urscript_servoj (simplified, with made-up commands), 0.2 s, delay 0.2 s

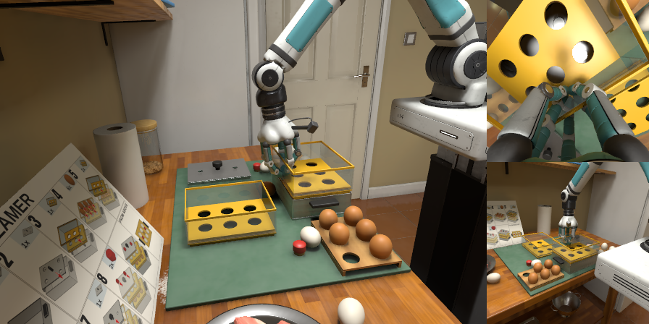R joints 2 31 109 3 49 0, 528 -3 107, -16 4 -99, 98 -7 -16, 13, tips 0 -9 145, 11 -2 147, 9 14 147, -8 16 147, -8 0 151. Torso joints 773. Base. Camera 751 756 459, -14 -91 -38, -99 16 -4
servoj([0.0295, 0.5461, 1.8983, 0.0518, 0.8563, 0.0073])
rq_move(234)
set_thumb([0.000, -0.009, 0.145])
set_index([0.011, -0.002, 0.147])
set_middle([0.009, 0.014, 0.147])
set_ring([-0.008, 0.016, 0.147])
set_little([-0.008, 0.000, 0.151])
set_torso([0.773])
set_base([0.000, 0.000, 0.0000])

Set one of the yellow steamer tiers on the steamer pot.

servoj([0.0300, 0.5628, 1.8942, 0.0519, 0.8481, 0.0062])
rq_move(255)
set_thumb([0.000, -0.006, 0.144])
set_index([0.007, 0.001, 0.144])
set_middle([0.006, 0.009, 0.144])
set_ring([-0.007, 0.009, 0.144])
set_little([-0.002, 0.005, 0.148])
